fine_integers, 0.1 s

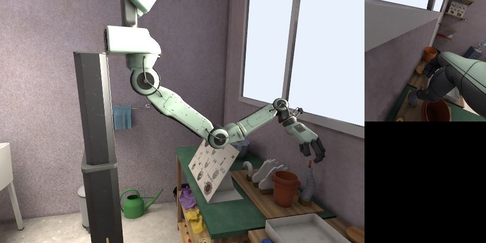R 773 -259 266, 33 -10 -94, -20 -98 3, 51, tips 20 21 148, 31 91 150, 8 91 150, -13 49 80. Base. Camera -93 -847 637, 36 90 -24, 93 -37 0
77268,-25938,26613,30128,-2965,5279,5058,1974,2113,14841,3051,9074,14965,790,9088,14983,-1334,4861,7972,0,0,0

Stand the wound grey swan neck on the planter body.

77279,-25944,26600,30125,-2940,5295,5110,1989,2105,14840,3123,9070,15013,791,9080,14987,-1333,4858,7908,-2,0,2
